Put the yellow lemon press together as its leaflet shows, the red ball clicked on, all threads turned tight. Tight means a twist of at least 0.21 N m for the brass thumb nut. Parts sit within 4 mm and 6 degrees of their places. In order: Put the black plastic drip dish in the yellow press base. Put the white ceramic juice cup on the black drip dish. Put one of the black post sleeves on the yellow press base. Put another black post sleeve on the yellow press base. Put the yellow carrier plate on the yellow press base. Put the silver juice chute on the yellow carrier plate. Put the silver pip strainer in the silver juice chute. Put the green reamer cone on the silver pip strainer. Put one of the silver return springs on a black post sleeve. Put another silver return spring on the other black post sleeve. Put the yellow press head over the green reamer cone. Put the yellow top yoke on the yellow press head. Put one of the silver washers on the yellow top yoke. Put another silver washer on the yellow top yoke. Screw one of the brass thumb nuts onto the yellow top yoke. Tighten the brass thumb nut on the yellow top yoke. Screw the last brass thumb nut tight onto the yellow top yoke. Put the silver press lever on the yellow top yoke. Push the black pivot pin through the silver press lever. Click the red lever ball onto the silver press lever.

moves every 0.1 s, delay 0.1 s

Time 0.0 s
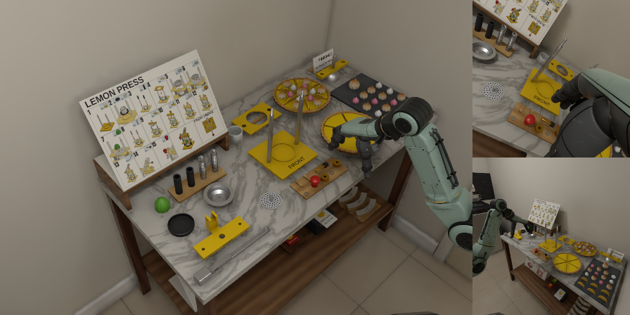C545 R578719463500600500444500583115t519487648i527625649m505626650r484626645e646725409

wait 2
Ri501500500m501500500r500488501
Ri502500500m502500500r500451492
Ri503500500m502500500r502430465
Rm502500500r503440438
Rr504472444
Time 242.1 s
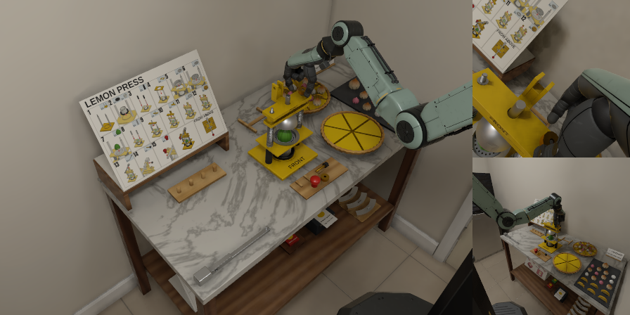C545 R548714539500600499420501559024t521524649i520582650m508553590r486548580e611677450

R526500479t500509498
R522500489t498501500
R509499504t497497501
R503500513
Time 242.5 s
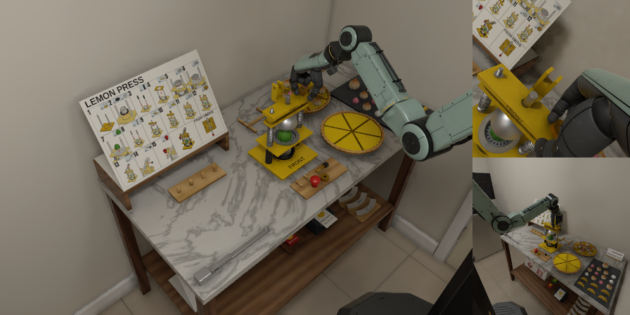C545 R554714534500600500419500559018t521532648i520585651m508553590r486548580e615681445

R504500516
R510500514i499496499
R514499510
R514499505i500495499
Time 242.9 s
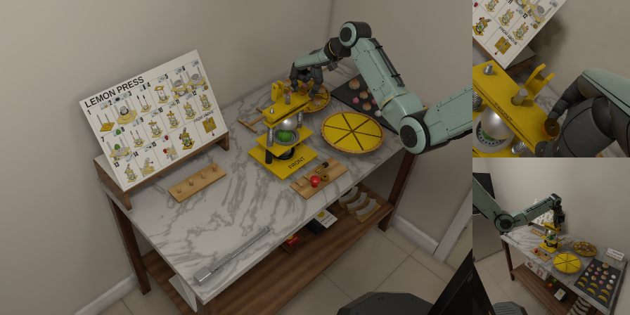C545 R556714539500600499419500559020t520530649i519586651m508553590r486548580e615679449

R510500503i501494499
R491501512i501493499
R474500520i501493499
R479499511i500499500
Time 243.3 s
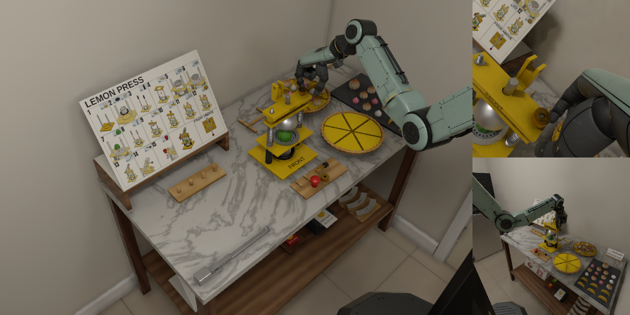C545 R556714543500600499420500560018t519530649i520581650m508553590r486548580e613675454

R492500496i499502500
R498500488
R497500485t503502499
R492499487t505503499i500501500
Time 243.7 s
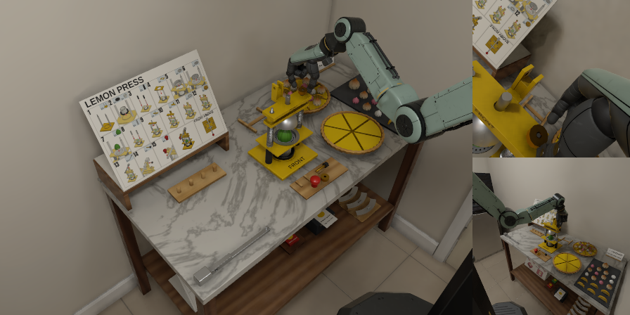C545 R552714543500600500420501559020t516528649i520581650m508553590r486548580e613677451

R488500491
R486500495t506505499
R489500495t505508499
R507500487t503510499
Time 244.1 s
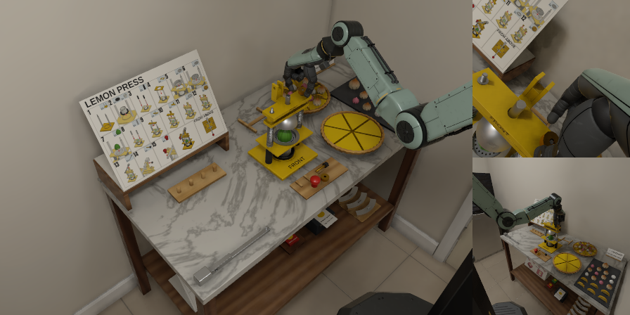C545 R548714539500600499420501559024t521524649i520582650m508553590r486548580e611677450

R525500479t501509499
R522500489t498502500
R509499504t497498500
R503500513t497496501
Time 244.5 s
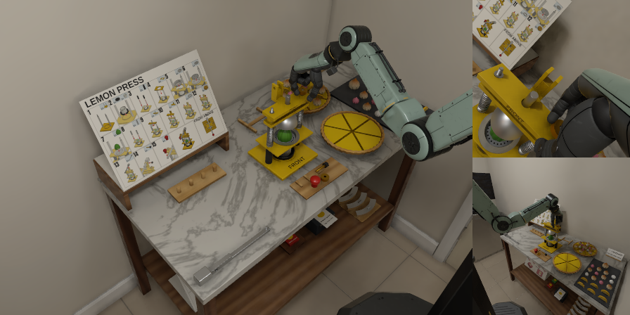C545 R554714533500600500419500559016t522533648i521584650m508553590r486548580e615681445

R504500516
R510500514i498497500
R514499510
R515499505i499495499
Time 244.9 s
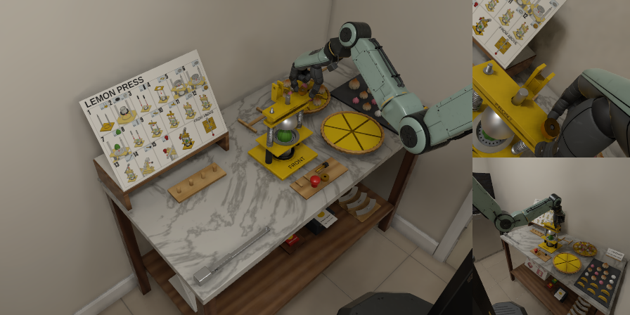C545 R556714539500600499419500559021t520529649i520587651m508553590r486548580e616679449

R510500503
R491500512i500493499
R474500521i500493499
R478500512i500498500
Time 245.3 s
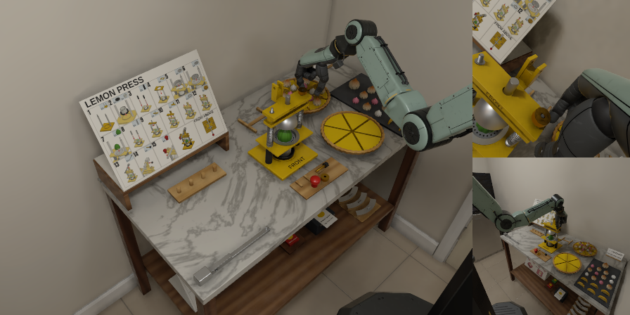C545 R556714543500600499420500560019t519529649i520581650m508553590r486548580e613675454

R492500496i500502500
R498499487
R497499485t503503499
R492500487t504504499
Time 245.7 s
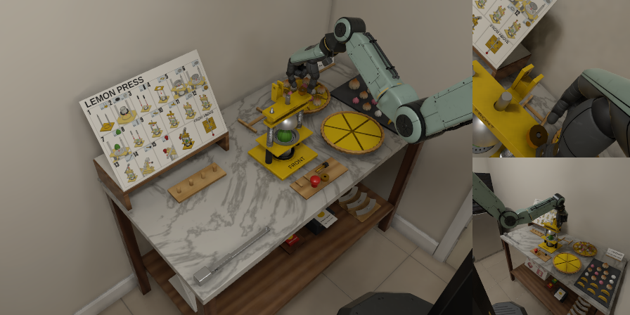C545 R552714542500600500420500559021t516527649i520582650m508553590r486548580e613676451

R488501491t505505499
R486501494t506506500
R489500495t505509499
R507499487t503510499
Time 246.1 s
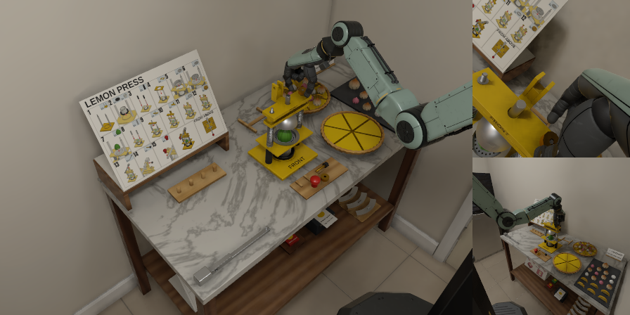C545 R548715539500600499420501559023t521525649i520582650m508553590r486548580e611677450

R525500480t501509499
R522500489t498501500
R510499503t497497500
R503500512
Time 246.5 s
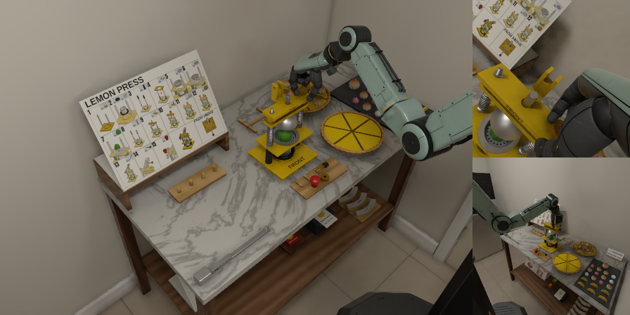C545 R554714534500600500419500559016t522533648i521585650m508553590r486548580e615681445

R504500516
R509500514i498497499
R514500510i499496499
R515499505i499495499
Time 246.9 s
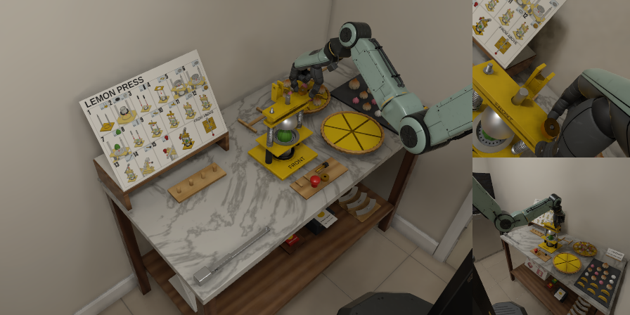C545 R556715539500600499419500559020t520530648i520586650m508553590r486548580e615679449

R510499504i500494499
R491500512i500493499
R474500520i500493499
R479500511i500499500
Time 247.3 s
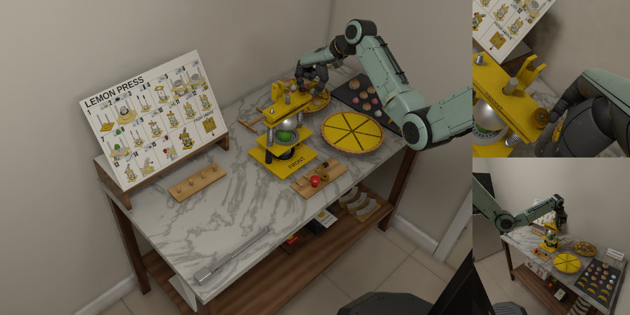C545 R556714543500600499420500559018t520530648i520581650m508553590r486548580e613675454

R492500496i500502501
R498500487t501502500
R497500485
Rt505502501
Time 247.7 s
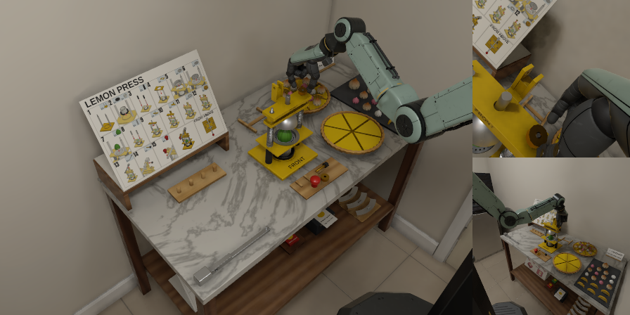C545 R552715543500600500420500559021t516528648i520583650m508553590r486548580e613677451

R497500497t505503501
Rt506504500
Rt505506500
R498500498t505507499
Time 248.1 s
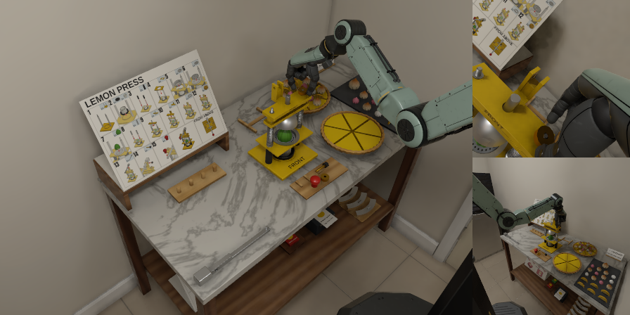C545 R552714541500600500420501559023t518526649i520583650m508553590r486548580e613677451

R493500495t505508499
R488501493
R486501494t504509499
R489500495t502510498
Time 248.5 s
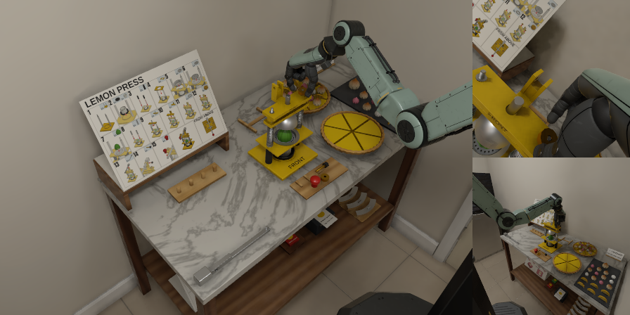C545 R549715539500600499419501559022t522526650i520583650m508553590r486548580e611677450

R508500488t500509498
R526500480t499507498
R522499489t497499500
R510500503t497495501
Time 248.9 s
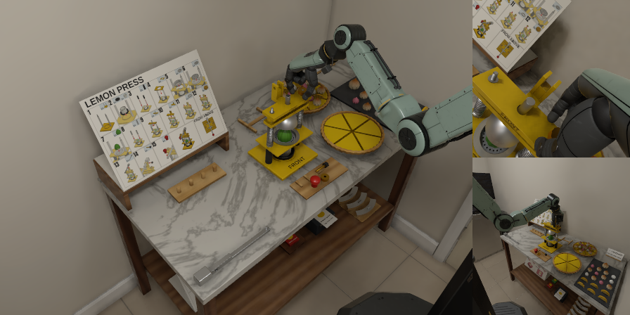C545 R553715534500600500420500559017t523536648i519591651m508553590r486548580e615681444

R503500511i500494499
R504500514i499494498
R509500513t499498500i499494498
R513500510i499494498
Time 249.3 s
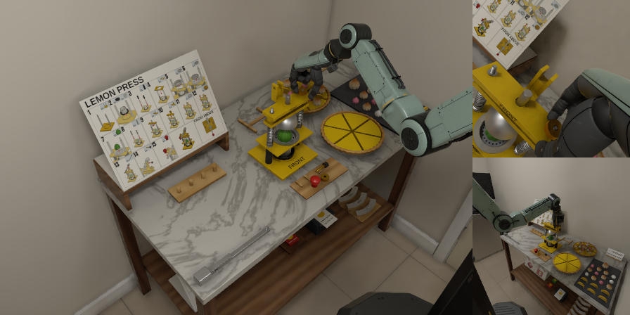C545 R555715538500600499419500559019t520531649i520585650m508553590r486548580e615679448

R515499506i500493499
R512499504
R492500512i500492499
R474501520
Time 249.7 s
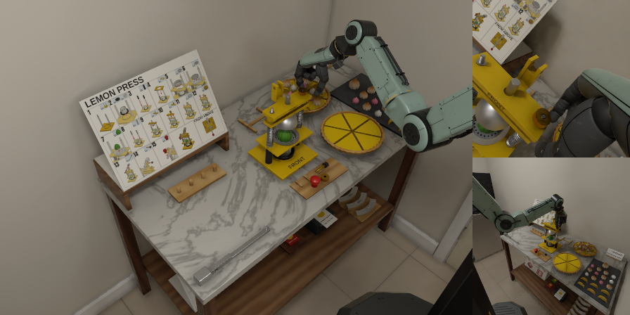C545 R558715542500600499420500560018t520529649i520580649m508553590r486548580e615677451

R478500511i500499500
R492500496i499503501
R498499487i499504501
R497499485t503503500
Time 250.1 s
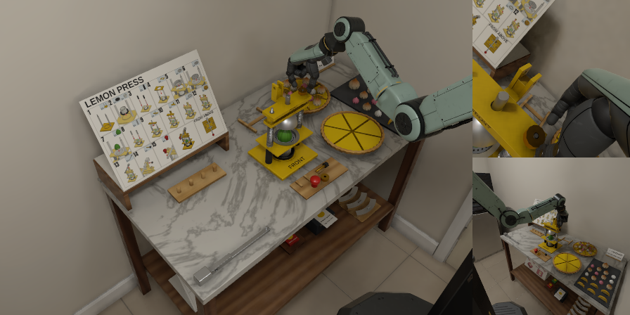C545 R552715544500600499420501559020t516527649i520581650m508553590r486548580e613676452

R492500487t504503500
R488501490t506504500i500501500
R485501494t506506500
R489500495t504508499
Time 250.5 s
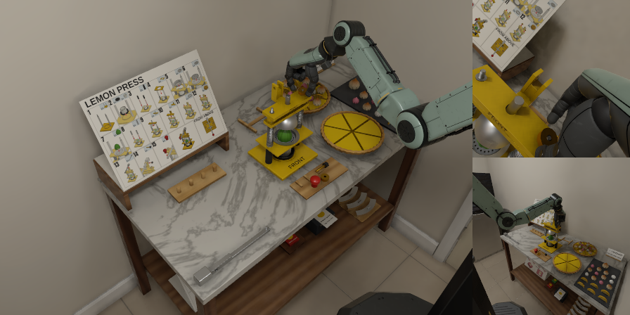C545 R549715539500600500420501559024t519524649i520582650m508553590r486548580e612677450

R507499487t503510499
R525499480t501509499
R522500489t499501500
R509500503t498497500
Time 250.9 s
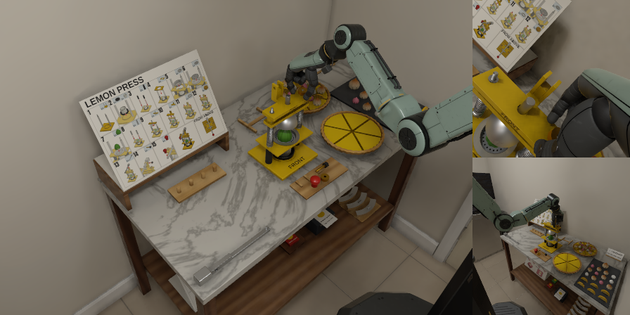C545 R554715534500600500420500559015t522533649i520583650m508553590r486548580e615681444

R503500513t497496500
R503500516i499497499
R502500515
R499500510i499497499
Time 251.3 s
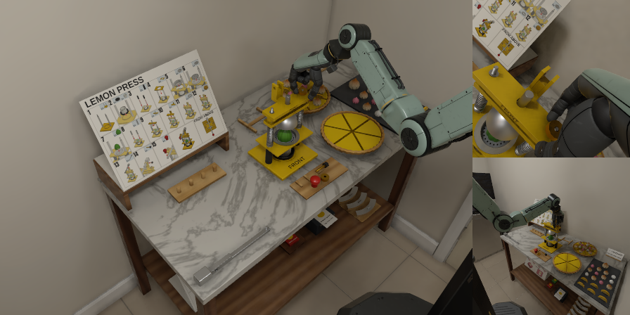C545 R554715538500600499419500559020t520530649i520584650m508553590r486548580e614679448

R497499504
hold
Ri500500501
Rt500501500
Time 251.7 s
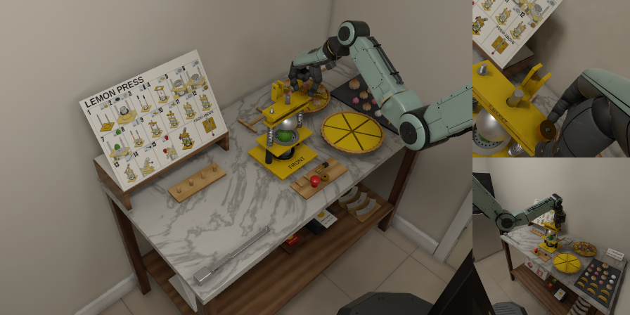C545 R554714540500600499420500560019t519530649i520582650m508553590r486548580e614678449

R500500500t500505500i500496500
Rt500508500i501493500
Rt500510500i501493500
Rt500499500i501494500
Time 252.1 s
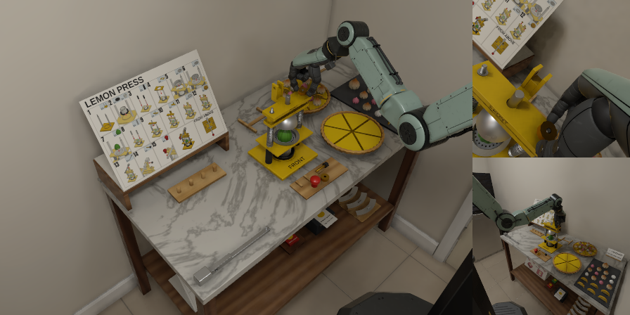C545 R554715540500600500420500560012t519534649i521579651m508553590r486548580e614678449

Rt501508498i501489497m500500498r500500499
Rt502519494i503479493m500500496r500500496
Rt504529490i505472489
Rm500500496r500500496
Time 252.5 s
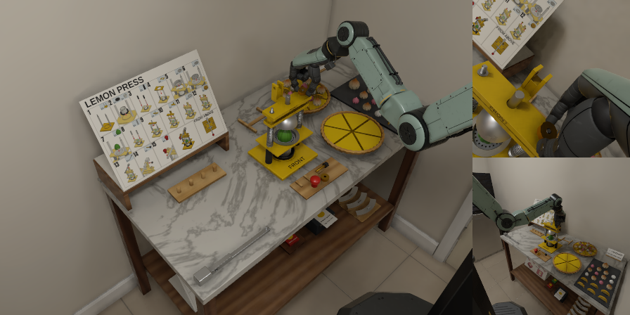C545 R553715540500600500420500559010t519535649i521576650m508553587r486548577e614678449

Rt504530489i504472489m500500496r500500497
Rr500500497
Rt504529490m500500496r500501497
Rm500500496r500501497
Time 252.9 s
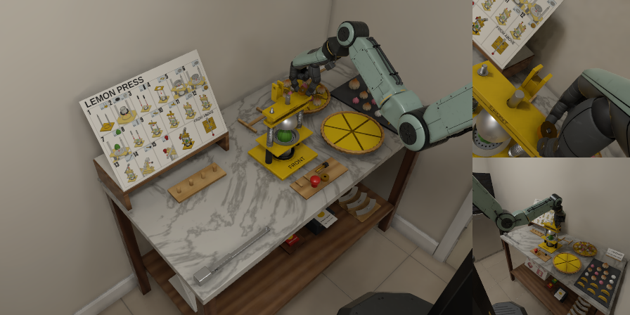C545 R553715540500600500420500559010t519536648i521576650m508553582r486548573e614678449

hold
Rm500500497r500501497
Rm500500497r500501497
hold
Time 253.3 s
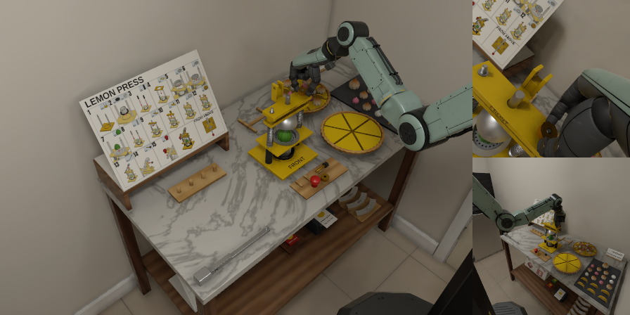C545 R553715540500600500420500559010t519536648i521576650m508553578r486550570e614678449

R500500500500501500500m500501498r500502498
R500499500500508500500
R501499500500515500500
R501500500500518500500
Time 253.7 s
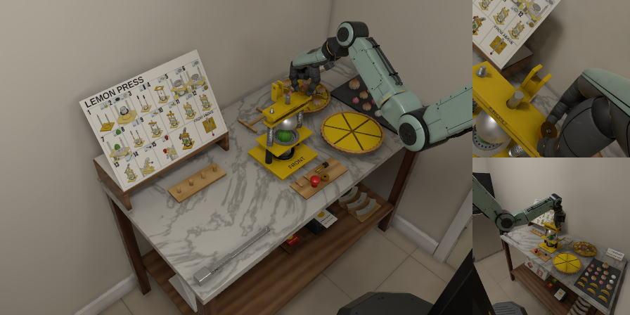C545 R553715540500600499427500568010t518536648i521576650m508554576r486552567e613679447

R501499500501518500500
R501499500501518499500
R501500500500519499500
R501500500500519500500t508529490
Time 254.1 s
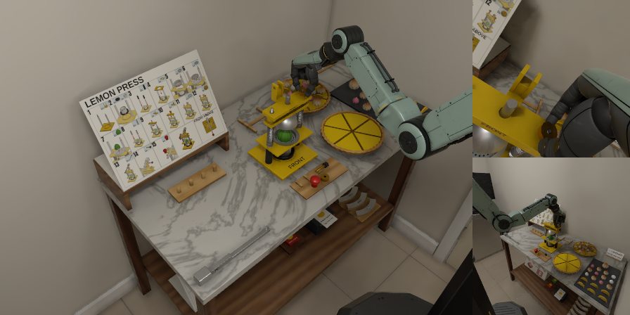C545 R553715539500600500445500584010t517536648i521576650m508554576r486552567e612681443

R501499500500519500500
R501499500500519499500
R501499500500518499500
R501499500501518499500
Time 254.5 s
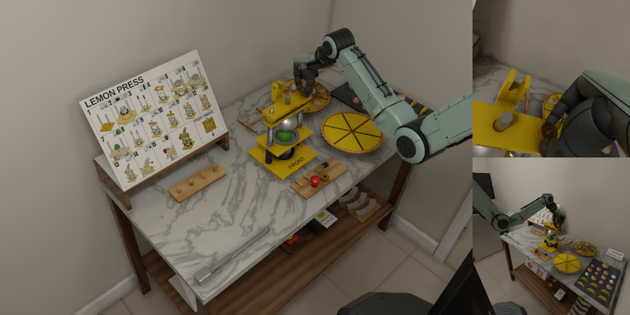C545 R553715539500600499470501596010t516535648i521576650m508554576r486552567e609681442

R501499500501519500500t511530490
R502499500500519500500
R502499500500518499500
R502500500500514499500
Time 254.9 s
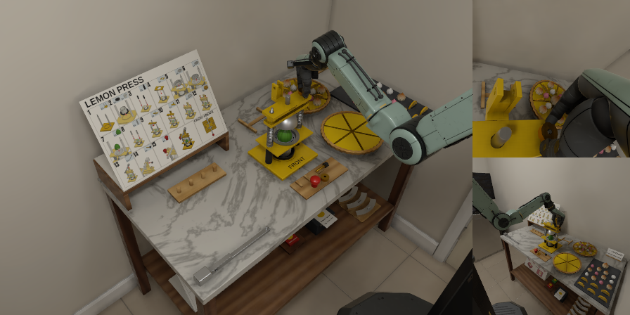C545 R553715540499600500497500600010t514535648i521576650m508554576r486552567e606680441

R501499499500510500500t514531489i504473489
R498499499500507500500
R497500500500506500500
R496500500500506500500i504475491
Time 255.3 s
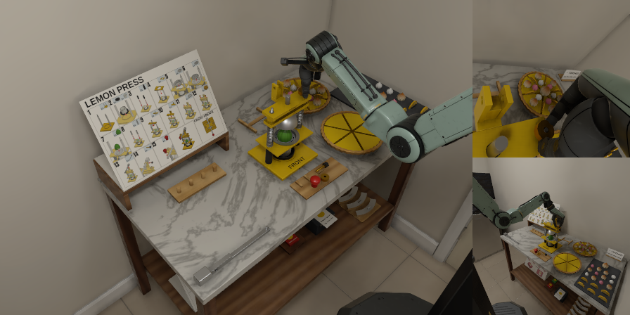C545 R555715539500600500512500599009t517536648i521574649m508554576r486552567e605679442

R496499500500507500500
R496499500499511500500
R496500501500514500500
R496500501500510500500t513529489
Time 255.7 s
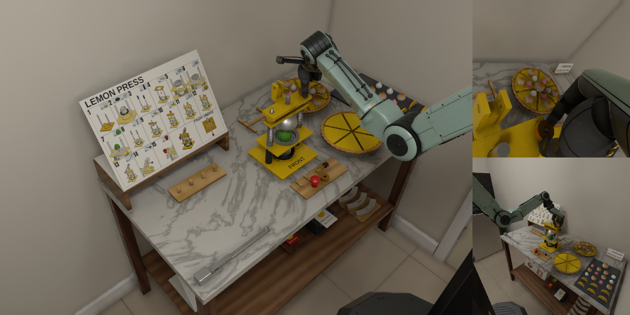C545 R555715539500600500526500597008t515536648i521574650m508554576r486552567e602677443

R496499500
Rt516530489
hold
R499500500500500500500
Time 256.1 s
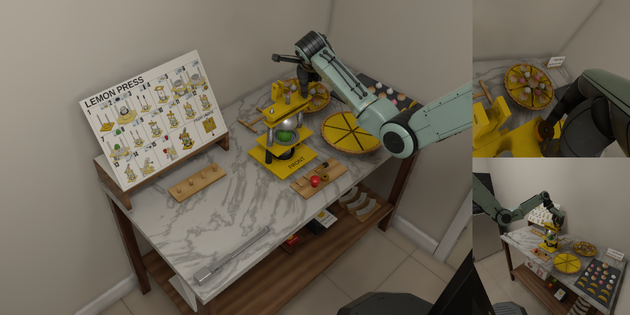C545 R555715539500600500531500595008t514537648i521574650m508554576r486552567e601677443

Rt517530489i504476491
hold
hold
R500500500500500500500
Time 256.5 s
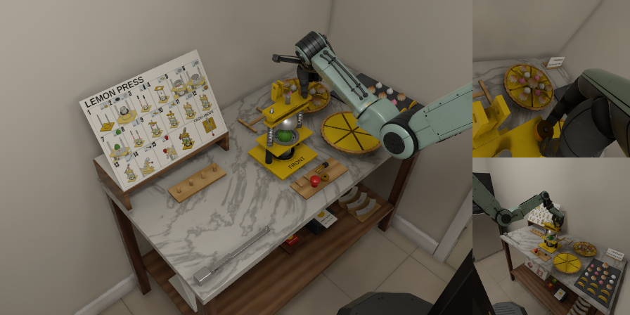C545 R555715539501600500531499595008t516536648i521574650m508554576r486552567e601677443

hold
hold
hold
hold
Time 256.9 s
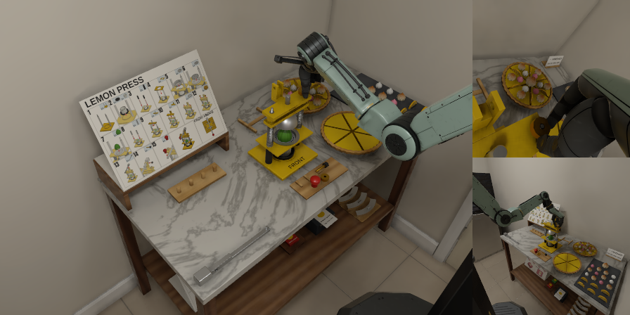C545 R557715538501600500531499595004t522539648i521570649m508554576r486552567e602678442

hold
Rt506515495i502489496
Rt500501500i500499500
Rt500499500i500501500
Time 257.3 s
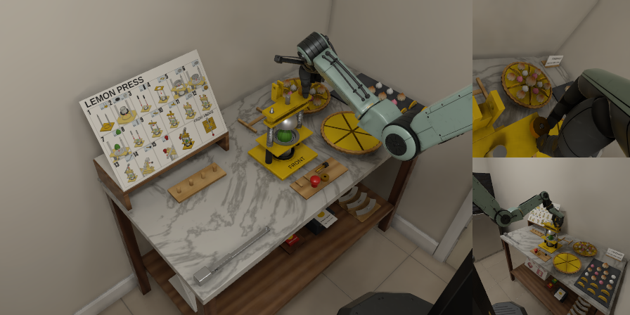C545 R557715539501600500531499595007t520537648i521572649m508554576r486552567e602678443

hold
Rt502501499i500500499
Rt503501499i500500499
Rt505498500i500503500
Rt505493500i499509500m500498504r500498505
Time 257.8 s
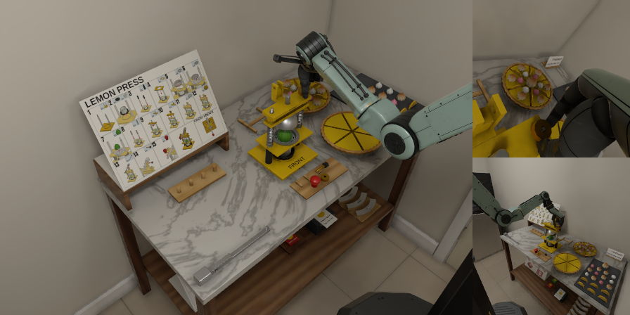C545 R556715539501600501531499595011t518534648i521575649m508554576r486552567e602678443

Rt504491501i498513501m500497506r500496508
Rt502492500i498509500m500500507r500498509
Rt498497500i499504500m500500508r500499507
Rt498500500m500500504r500500505
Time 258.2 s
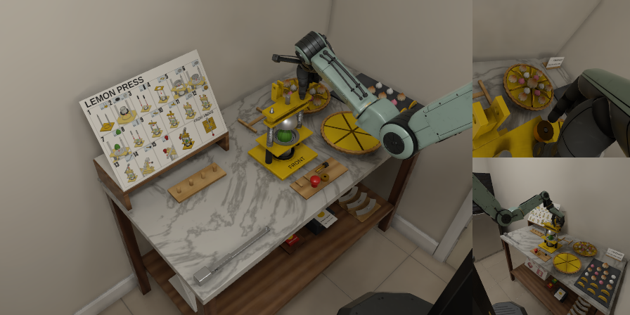C545 R555715539501600501531499595025t522525648i519586649m508552582r486549576e601677443

Rm500500503
Rm500500503
hold
Rm500500503
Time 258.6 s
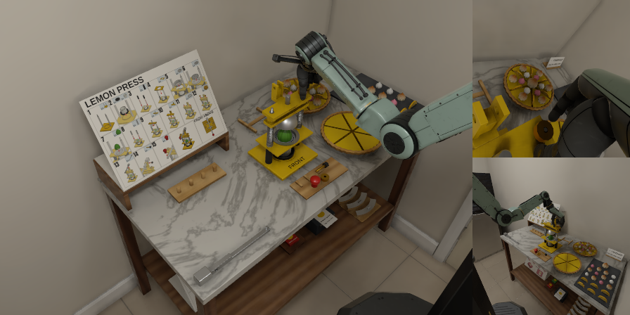C545 R555715539501600500531499595024t520526649i519586649m508552588r486548579e601677443

R500500500m500501502
R499500500500499500500t499503500i500499500
R496499500499498500500i500497500
R495499500499495501500
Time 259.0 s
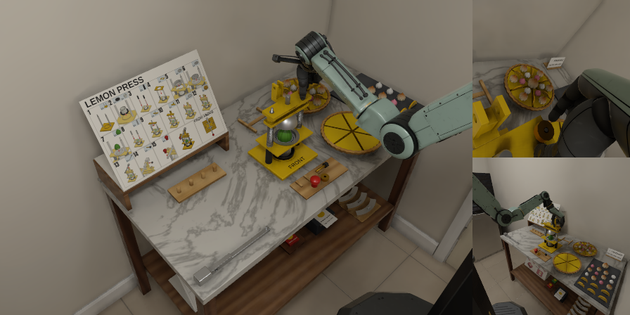C545 R554714539501600500528500596021t519528648i520585649m508552590r486548579e601677443

R497500501500490501500t500499500i500501500
R500500500500486500500t501507499i501495499m500500499r500500499
R501499500500484500500t501500500i500501500m499500500r500500501
R501499500500483500500m499500500
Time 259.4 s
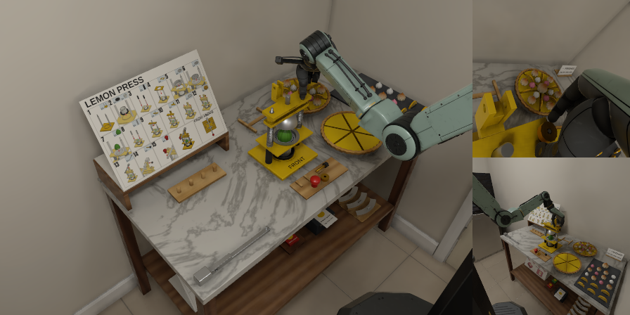C545 R554714540500600500510500599017t520532648i520583649m508552589r486548579e604679442

R501501500500482500500t501509498i501492499m500500498r500500499
R500500500500482501500t501520495i502480496m501500496r500500496
R500500500500482501500t502527492i504474493
R500499501500482501500t499495501i499505501m500500503r500500502
